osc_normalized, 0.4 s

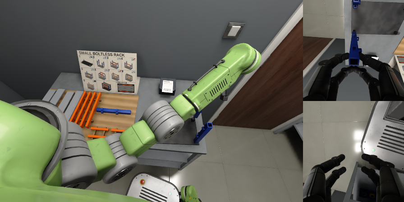R 158 -221 516, -1 -21 -98, -31 93 -19, 40, tips 18 -28 147, 18 28 147, -18 28 147, -18 -28 147. L 576 -101 1127, 27 9 -96, -30 95 0, 17, tips 18 18 146, 18 -16 146, -18 -4 146, -18 5 145. Base. Head 20 55. Camera 101 23 1624, 54 20 -82, 34 -94 0

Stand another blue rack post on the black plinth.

[0.000, 0.000, 0.000, 0.000, 0.000, 0.000, 0.37, 0.000, 0.000, 0.000, 0.000, 0.000, 0.000, 0.000, 0.000, 0.000, 0.000, 0.000, 0.000, -0.003, 0.002, -0.068, 0.000, 0.000, 0.000, 0.97, 0.000, 0.000, 0.000, 0.000, 0.000, 0.000, 0.000, 0.000, 0.000, 0.000, 0.000, 0.000, 0.000, 0.000, 0.000, 0.000, 0.000]
